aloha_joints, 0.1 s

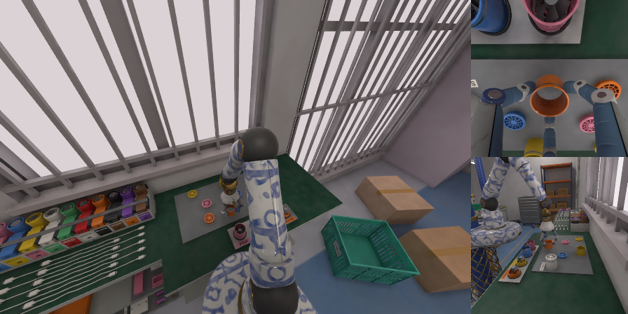R joints 18 35 12 118 -14 28 -55, 458 -56 808, 0 0 -100, 50 86 0, 49, tips 0 -32 146, 28 16 146, -29 17 146. Torso joints 514. Base. Camera 18 116 1549, 70 -32 -63, -42 -91 0
[0.309, 0.614, 0.202, 2.061, -0.249, 0.490, -0.966, 0.35, 0.000, -0.032, 0.146, 0.028, 0.016, 0.146, -0.029, 0.017, 0.146, 0.514, 0.000, 0.000, 0.000]

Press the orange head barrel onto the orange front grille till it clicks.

[0.428, 0.556, 0.225, 2.095, -0.241, 0.517, -1.069, 0.24, 0.000, -0.017, 0.141, 0.010, 0.006, 0.139, -0.010, 0.006, 0.139, 0.514, 0.000, 0.000, 0.000]
